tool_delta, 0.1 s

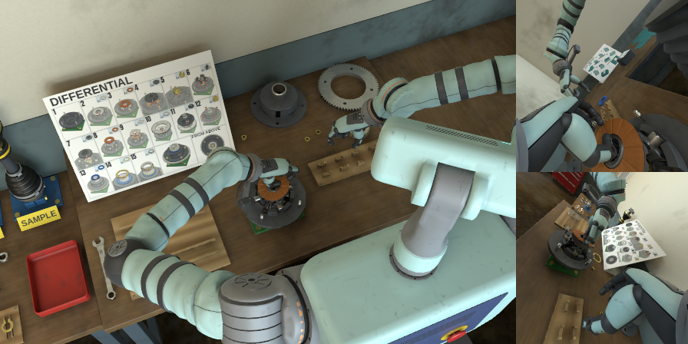R 198 1028 711, 0 100 1, -99 -1 16, 27, tips 13 12 105, 12 67 105, 5 37 62. L 51 1058 623, 26 96 13, -89 29 -35, 8, tips 14 -24 90, 15 -52 91, 6 -36 57. Base. Camera 1180, -1 85 52, 100 1 0

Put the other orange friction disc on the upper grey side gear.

R500500500500500500499t500500500i500500500m500500500 L500500500500500500496t500498499i501504499m500500500 B500500500
